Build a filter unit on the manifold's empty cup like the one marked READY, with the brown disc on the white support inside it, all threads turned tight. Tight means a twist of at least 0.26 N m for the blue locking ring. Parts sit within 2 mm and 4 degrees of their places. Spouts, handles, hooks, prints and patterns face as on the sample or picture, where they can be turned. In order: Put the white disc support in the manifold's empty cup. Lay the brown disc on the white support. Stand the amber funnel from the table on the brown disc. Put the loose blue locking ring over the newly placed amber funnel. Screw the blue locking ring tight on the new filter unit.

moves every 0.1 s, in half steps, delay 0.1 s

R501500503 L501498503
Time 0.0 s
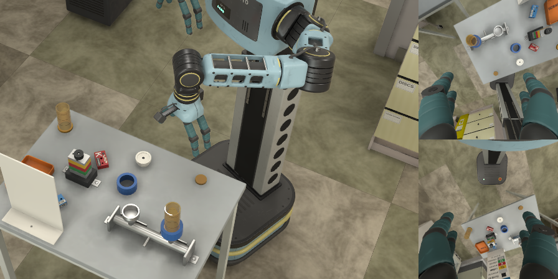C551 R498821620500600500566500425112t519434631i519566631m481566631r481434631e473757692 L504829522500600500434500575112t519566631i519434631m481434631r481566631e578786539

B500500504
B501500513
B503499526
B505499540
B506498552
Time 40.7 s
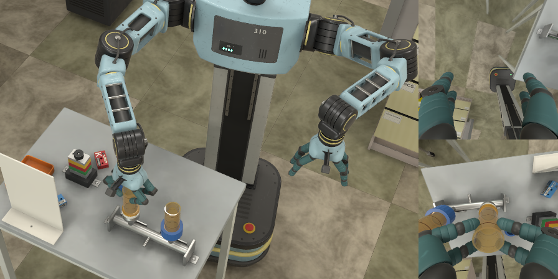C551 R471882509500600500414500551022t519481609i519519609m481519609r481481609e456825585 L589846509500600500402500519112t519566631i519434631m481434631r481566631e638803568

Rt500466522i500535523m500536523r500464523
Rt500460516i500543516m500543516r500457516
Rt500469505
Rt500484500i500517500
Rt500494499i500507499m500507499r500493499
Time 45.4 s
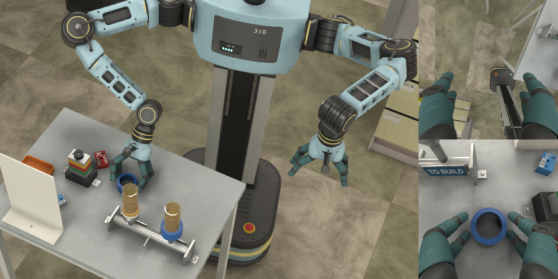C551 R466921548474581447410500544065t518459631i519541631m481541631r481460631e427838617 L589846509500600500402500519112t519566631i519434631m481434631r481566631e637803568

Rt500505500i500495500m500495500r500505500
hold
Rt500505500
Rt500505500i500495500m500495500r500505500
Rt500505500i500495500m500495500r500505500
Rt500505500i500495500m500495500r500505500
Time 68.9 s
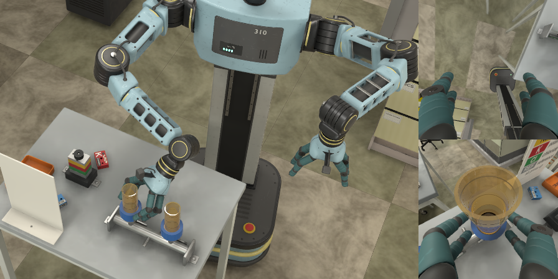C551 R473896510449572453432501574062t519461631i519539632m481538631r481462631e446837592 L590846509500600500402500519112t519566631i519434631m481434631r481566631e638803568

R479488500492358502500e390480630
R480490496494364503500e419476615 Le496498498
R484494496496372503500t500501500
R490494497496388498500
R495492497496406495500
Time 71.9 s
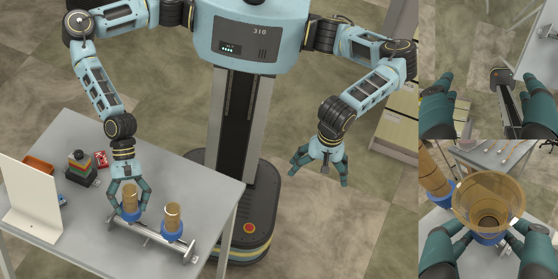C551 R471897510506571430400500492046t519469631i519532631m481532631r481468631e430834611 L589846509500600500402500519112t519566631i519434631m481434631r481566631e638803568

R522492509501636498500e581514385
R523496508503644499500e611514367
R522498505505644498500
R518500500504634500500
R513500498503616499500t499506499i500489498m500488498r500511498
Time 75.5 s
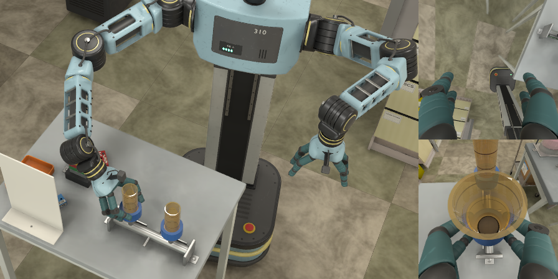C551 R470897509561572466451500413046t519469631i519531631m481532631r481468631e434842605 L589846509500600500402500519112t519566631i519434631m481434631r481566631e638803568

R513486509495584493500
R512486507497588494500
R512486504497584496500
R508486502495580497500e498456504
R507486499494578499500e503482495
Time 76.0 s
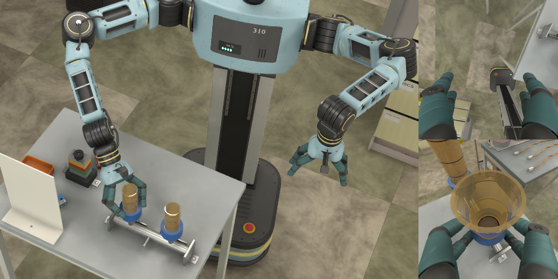C551 R470897510533571438412500453046t519469631i519531631m481533631r481468631e429831613 L589846509500600500402500519112t519566631i519434631m481434631r481566631e638802568

R508486502494590499500
R512486504496606498500
R517488507498624499500e550516418
R522492509501636498500e582510383
R523496508503644499500
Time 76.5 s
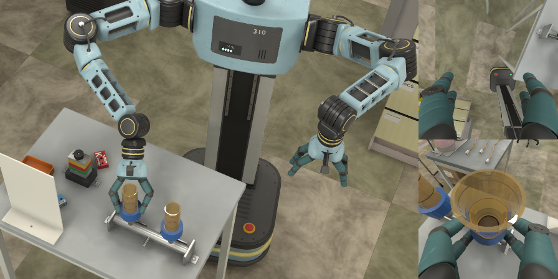C551 R471897510487572431402501519046t519469631i519532631m481532631r481468631e435834603 L589846509500600500402500519112t519566631i519434631m481434631r481566631e638803568

R522498505503644499500
R516500499503634499500
R512500499502616501500t500507499i500489498m500488498r500510498
R507500499502588501500t500502500i500497500m500497500r500502500
R504500500502558501500t500499500i500502500m500502500r500499500
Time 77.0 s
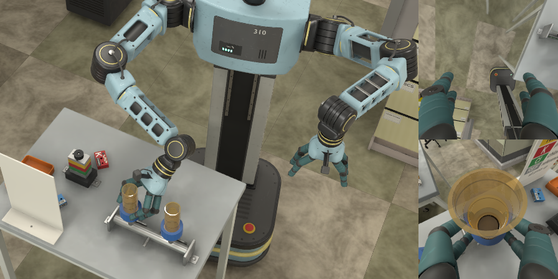C551 R471897509439573469455500589047t519469631i519532631m481532631r481468631e459838583 L589846509500600500402500519112t519566631i519434631m481434631r481566631e638803568

R504500505500520500500t500497500i500504500m500504500r500497500
R506498510500484500500t500494500i500506500m500507500r500494500
R506498514499446502500t499493500i500506500
R502494517499414502500t499494500m500503500
R494492515496388503500t499498500i500501500
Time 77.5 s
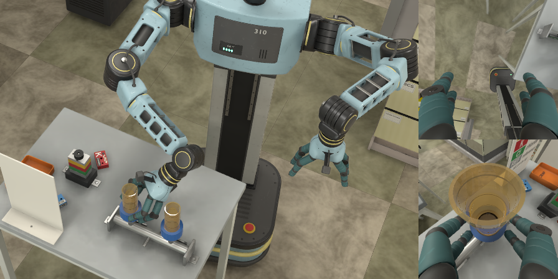C551 R473897510439573469455500589061t519462631i519538632m481539631r481462631e455837585 L590846509500600500402500519112t519566631i519434631m481434631r481566631e638803568

R489490512495370502500
R482488504492360502500t500501500
R480488499492358502500t500501500e396480628 Le495500497
R480490494494364503500e428472607
R485494494496376500500e458464571
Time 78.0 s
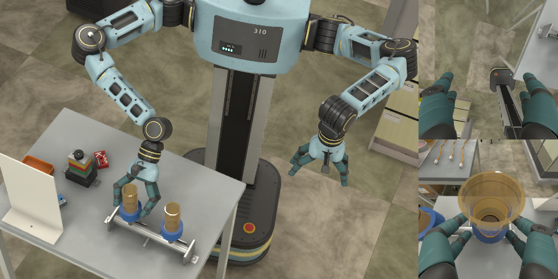C551 R471896510486571431402500520062t518461631i519539632m481539631r481461631e432833607 L589846509500600500402500519112t519566631i519434631m481434631r481566631e637803568

R492494498496394498500e479470539
R495492497496412495500e490490519 Le498506495
R496492498495422497500e491536513
R498494499495422497500e499566502
R497498501496416498500
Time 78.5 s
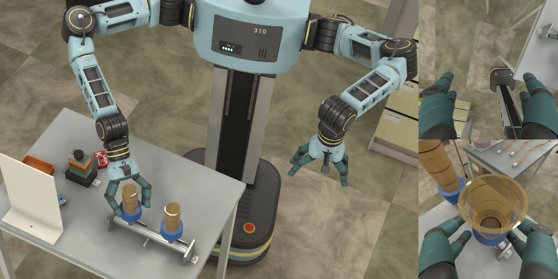C551 R471896510533570437411501454061t518461631i519539632m481539631r481461631e429834613 L589846509500600500402500519112t519566631i519434631m481434631r481566631e638804568

R493502501499408502500
R492504498501410503500t500505500i500495500m500495500r500505500
R496504495502426505500
R497504496503448506500t500505500r500505500
R498502499502470505500t500505500i500495500m500495500r500505500
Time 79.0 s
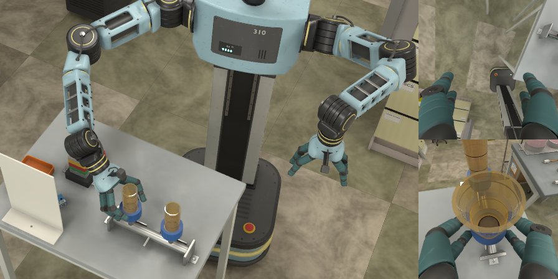C551 R470897509560572465450500413054t518465631i519535632m481535631r481465631e435842603 L589846509500600500402500519112t519566631i519434631m481434631r481566631e637804568

R499500502t500505500i500495500m500495500r500505500
Rt500500499i500495500m500495500r500501500
Rt500502499i500496499m500496499r500504499
Rt500507499i500490498m500490498r500510498
Rt500512498i500484496m500484496r500517496
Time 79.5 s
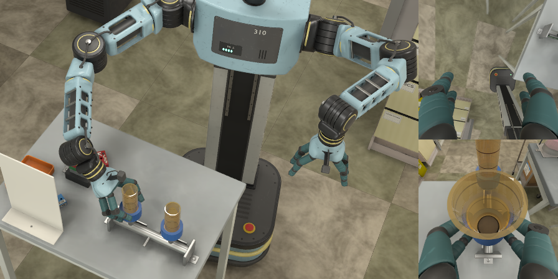C551 R470897509562573472458500409049t519467631i519532632m481533631r481466631e437843601 L589846509500600500402500519112t519566631i519434631m481434631r481566631e638804568

R502496505499510497500t500512498i500483496m500483496r500518496
R505494507497522496500
R509490509495546493500r500517497
R512488511494568490500
R512486511494582490500e458460566
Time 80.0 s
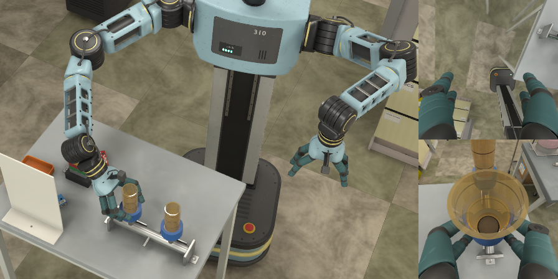C551 R470897509558572462445500416046t519469631i519531631m481532631r481468631e432842608 L589846509500600500402500519112t519566631i519434631m481434631r481566631e638804568

R513486509497588494500e472448544
R511486506497586496500e488440519
R508486502496582498500e495454509
R506484501495582497500e499488497
R508486502494590499500e509508482 Le495502497
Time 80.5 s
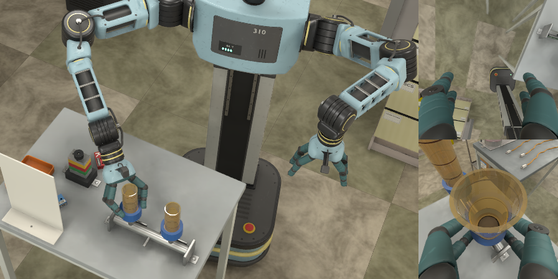C551 R470897510528571435408500461046t519469631i519531631m481532631r481468631e429833613 L589846509500600500402500519112t519566631i519434631m481434631r481566631e638803568

R512484504495606497500e522520458 Le496500498
R517488507496624498500e547510421
R522492509498636499500
R523496508503644499500
R522498505504644500500
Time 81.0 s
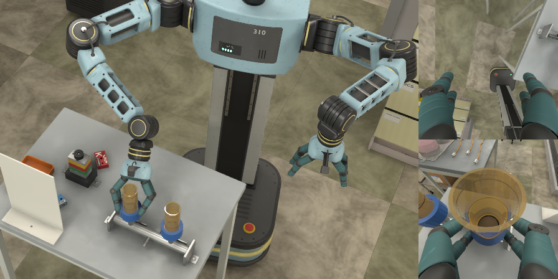C551 R471897510475572435407501536047t519469631i519532631m481532631r481468631e438836599 L589846509500600500402500519112t519566631i519434631m481434631r481566631e638803568

R518498500504634500500
R513498498503618499500t500507499i500488498m500487498r500511498
R508500498500590500500t500502500i500496500m500496500r500503500
R504498500500560500500t500499500i500501500m500501500r500499500
R506500506500522500500t500497500i500503500m500503500r500497500
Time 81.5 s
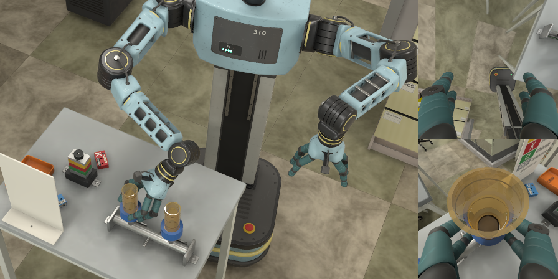C551 R472898509437573475463500593048t519468631i519533632m481533631r481468631e461841582 L589846509500600500402500519112t519566631i519434631m481434631r481566631e638803568

R506498510500488500500t500495500i500506500m500505500r500495500
R506498514499450502500t500494500i500506500m500506500r500494500
R502494517499418502500t499494500i500505499m500504500r500496500
R496492516496390503500t499497500i500502499
R491492513496372503500t499500500
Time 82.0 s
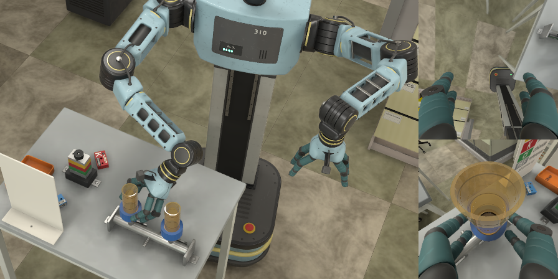C551 R473897510443573461444500583062t519461631i519539631m481539631r481462631e450838588 L590846509500600500402500519112t519566631i519434631m481434631r481566631e638803568

R484488505492362502500t500501500e374474626
R480488499492358502500e394476627
R480490494493364501500e421474610 Le496498498
R485494494495374502500e452470578 Le498500499
R490496497496390500500e477470544 Le496502498
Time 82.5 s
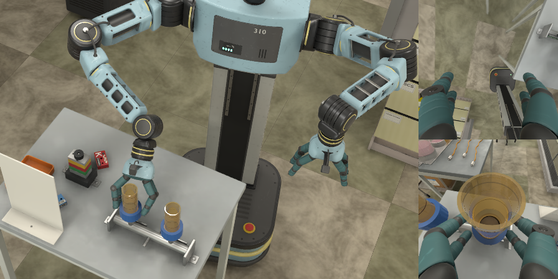C551 R471896510497571429400500505062t518461631i519539631m481539631r481462631e431833610 L589846509500600500402500519112t519566631i519434631m481434631r481566631e638803568

R495492497495408497500
R496492498495418497500
R496492498495420497500
R497498501498414499500m500499500
R494502499500408500500
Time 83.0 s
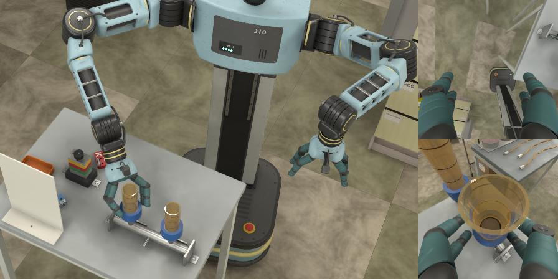C551 R471896510540570441417500445062t518461631i519539631m481539631r481462631e429835612 L589846509500600500402500519112t519566631i519434631m481434631r481566631e638803568

R495504497503410504500t500505500i500495500m500495500r500505500
R494504494502426505500
R497504496502448505500t500505500i500495500m500495500r500505500
Rt500505500i500495500m500495500r500505500
R499500502501486503500t500505500i500495500m500495500r500501500
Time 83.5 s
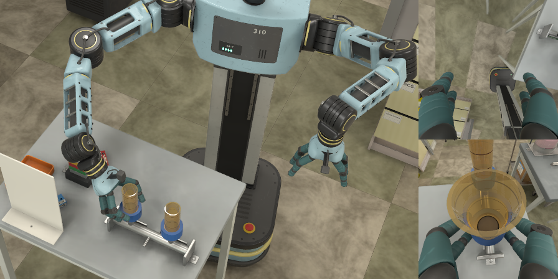C551 R470897509562572469455500411052t518466631i519535631m481534631r481465631e437842601 L589846509500600500402500519112t519566631i519434631m481434631r481566631e638803568

Rt500499500i500495500m500499500
Rt500501500i500498500m500497500r500503500
Rt500506499i500492499m500491499r500510499
R500498504500502500500t500512498i500486498m500484497r500517497
R502496505498510499500t500516496i500479495m500478494r500524494
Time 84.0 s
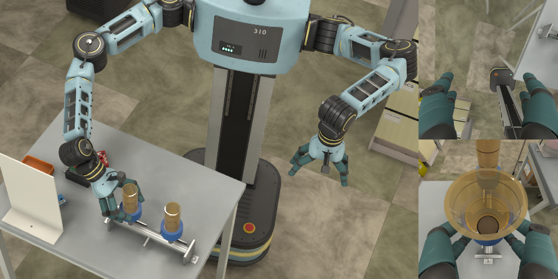C551 R470898509562573472459500409048t519468631i519532631m481533631r481467631e438842600 L589846509500600500402500519112t519566631i519434631m481434631r481566631e638803568

R505494507497522496500i500479494m500477494
R509492509495546493500i500479494
R511488513494568490500i500478494
R512486511496582491500
R511486508497586494500
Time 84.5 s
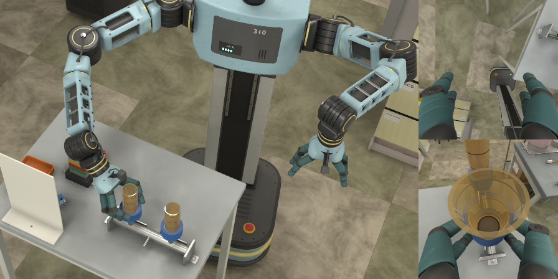C551 R470897509554571455436500423046t519470631i519531631m481532631r481468631e431839610 L589846509500600500402500519112t519566631i519434631m481434631r481566631e638803568

R511486506496584495500
R508486502495580497500
R506484501495580497500e503478495 Le496500498
R508486502496590498500
R512486504496606498500
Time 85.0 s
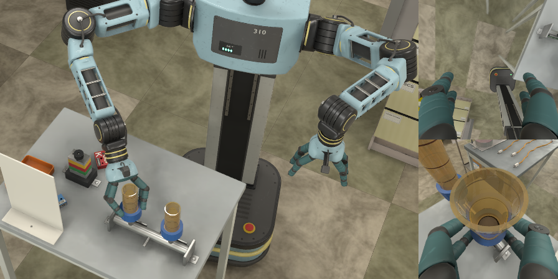C551 R471897510521571433405500470045t519470630i519531631m481532631r481468631e429832613 L589846509500600500402500519112t519566631i519434631m481434631r481566631e638803568

R517488507496624498500e546516422
R522492509498636499500e575516393
R522496509503644499500e608514369
R521498507505644498500e631524368
R517500502505636498500e638526385
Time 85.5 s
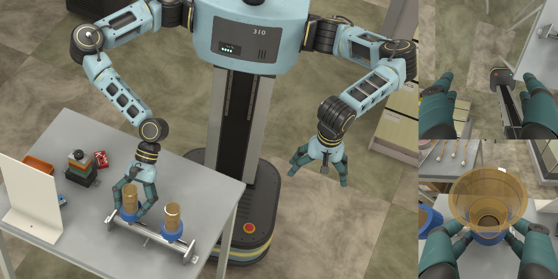C551 R471898510464572441415501552046t519469630i519532631m481533631r481470630e443836593 L589846509500600500402500519112t519566631i519434631m481434631r481566631e638803568

R508500498503624499500m500475493r500516496
R498500492500598500500m500479494r500511498
R488498489499572502500m500484496r500505500
R483498493499544502500
hold
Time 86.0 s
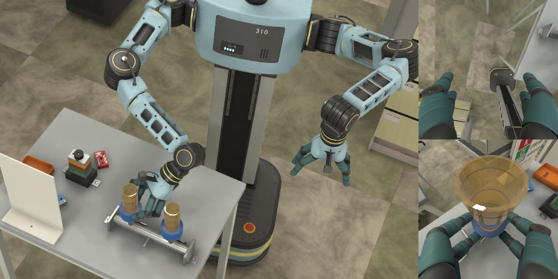C551 R474898510436573477466500594052t518468630i519536632m481527630r481479628e463840581 L590846509500600500402500519112t519566631i519434631m481434631r481566631e637803568

Rm500483495r500510498
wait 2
Rt500510499i500480496m500489497r500506499
Rt500503500i500494500m500497500r500502500
Rt500499500i500501500m500501500r500499500
Rt500497500i500503500m500503500r500496500
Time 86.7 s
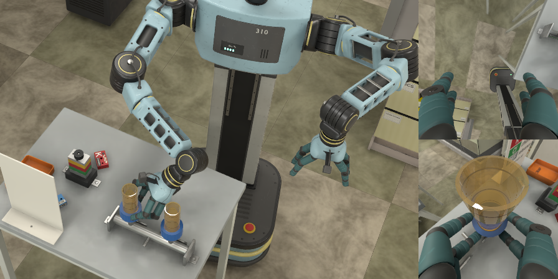C551 R474898509435574480470500595054t518468630i519538632m481528631r481480628e464840580 L590846509500600500402500519112t519566631i519434631m481434631r481566631e637803568

R479500500499508502500t500494500i500505500m500506500r500492501
Rt501493500i500506499m500511500r500481503
Rt501496501i500504499m500512500r500478504
Ri500498499m500511500r500476504
R497502505502500501500i500495500m500503501r500488502
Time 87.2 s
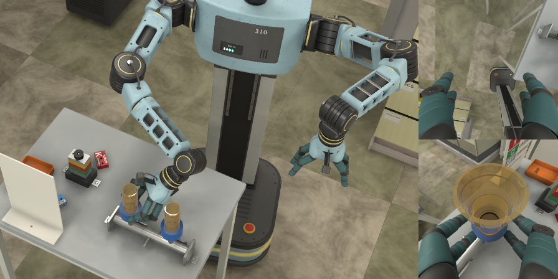C551 R471898509435573481473500596067t519461631i519544631m481539631r481464630e464840580 L589846509500600500402500519112t519566631i519434631m481434631r481566631e637803568

R504498509502490501500m500499501r500499501
R507498513500472500500i500497500m500497500r500505500
R507496517499444502500
R501496519499416502500
R496494516496390503500
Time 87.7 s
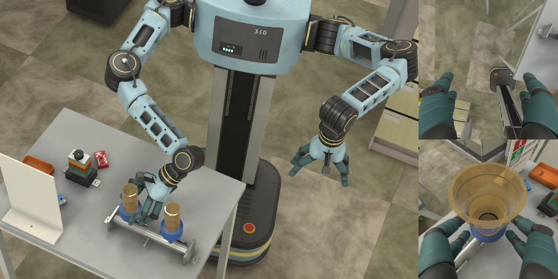C551 R473897510438573470456500590062t519461631i519539631m481539631r481460631e456838584 L590846509500600500402500519112t519566631i519434631m481434631r481566631e638803568

R489492512495372502500
R484488505492362502500
R480486499492358502500
R482490495495364502500e421476610 Le495498497
R484494496497374501500e454464578
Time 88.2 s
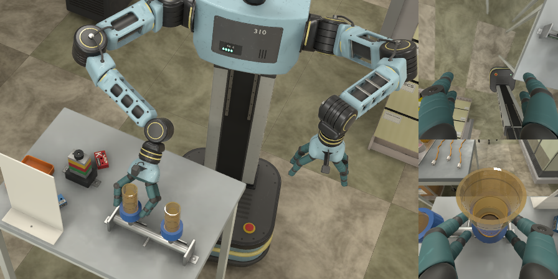C551 R471896510484570431403500523061t519461631i519539631m481539631r481461631e433834607 L589846509500600500402500519112t519566631i519434631m481434631r481566631e638803568

R492494498496392498500e478466542
R495492497496410495500e491480522
R497492496493420496500e491526513
R498494499495422497500e498560504 Le497502496
R497496501496416498500
